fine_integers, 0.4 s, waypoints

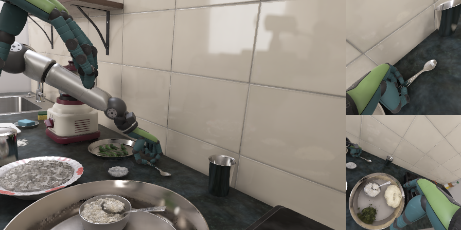R 506 -199 328, 0 0 -100, 100 0 0, 96, tips 15 -12 123, 21 106 124, 4 106 125, -13 107 122, -28 104 102. L 787 189 -3, 2 -20 -98, -99 -11 0, 3, tips 18 -33 106, 18 -58 108, 6 -44 68, -10 -41 61, -22 -40 54. Camera 539 -602 374, 37 90 -23, 93 -36 7
50632,-19948,32780,-22221,-22194,-9,9600,1493,-1201,12307,2112,10563,12425,394,10631,12533,-1255,10666,12163,-2816,10434,10224,78739,18927,-316,22294,-19995,2313,256,1788,-3322,10643,1839,-5787,10773,606,-4369,6766,-963,-4079,6061,-2168,-4048,5400

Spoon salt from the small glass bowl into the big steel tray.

50651,-19924,32774,-22219,-22194,-8,9600,1492,-1200,12307,2112,10562,12425,393,10631,12533,-1256,10666,12164,-2816,10434,10224,78701,19039,984,22302,-19987,2303,32,1787,-3594,10508,1901,-5388,10613,597,-4370,6827,-963,-4179,6061,-2068,-4048,5500
